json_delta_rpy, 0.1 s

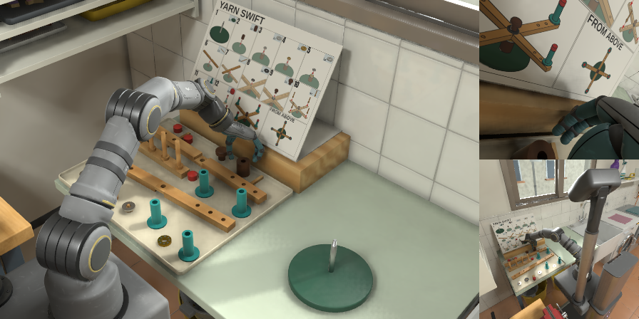R 616 133 62, 0 0 -100, 68 -73 0, 47, tips 13 10 104, 18 69 105, 3 69 105. Base. Camera -265 -717 991, 57 56 -61, 70 -72 0

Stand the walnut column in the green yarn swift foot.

{"arm": {"position": {"x": 0.2, "y": 0.0, "z": -2.2}, "grip": 0.47, "thumb": {"thumb_x": 0.0, "thumb_y": 0.9, "thumb_z": 0.0}, "index": {"index_x": 0.0, "index_y": -1.1, "index_z": 0.0}, "middle": {"middle_x": 0.0, "middle_y": -1.1, "middle_z": 0.0}}}
